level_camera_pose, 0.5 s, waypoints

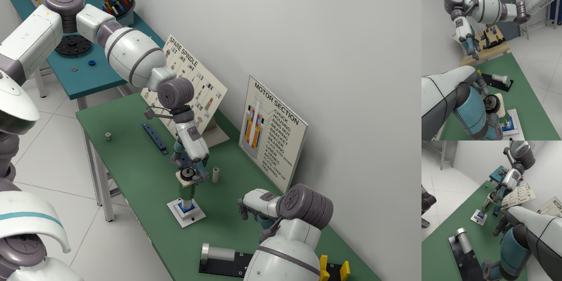R 176 925 611, -1 100 0, -50 -1 86, 41, tips 22 15 146, 22 100 148, 9 54 93. L -6 954 813, -9 99 -12, -70 2 71, 30, tips 25 -23 133, 25 -92 135, 9 -54 84. Base. Camera 1143, 5 70 71, 100 -7 0
R544731403499600500450499586041t500500500i500500500m500500500 L498738453491599488430502571030t500500500i500500500m500500500 B500500500

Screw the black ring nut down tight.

L498738453498599485402501520030t500500501i500500501m500500508
